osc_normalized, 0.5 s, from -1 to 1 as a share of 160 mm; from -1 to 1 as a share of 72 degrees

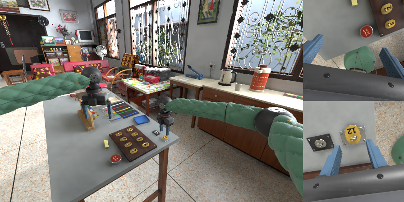R 917 -77 64, 0 0 -100, -77 -64 0, 48. L 764 282 268, 0 0 -100, 0 -100 0, 110. Camera 158 3 617, 92 1 -40, 1 -100 0

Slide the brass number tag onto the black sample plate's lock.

[0.012, -0.014, -0.221, -0.001, 0.003, -0.019, 0.12, 0.000, 0.000, 0.000, 0.000, 0.000, 0.000, -1.00]
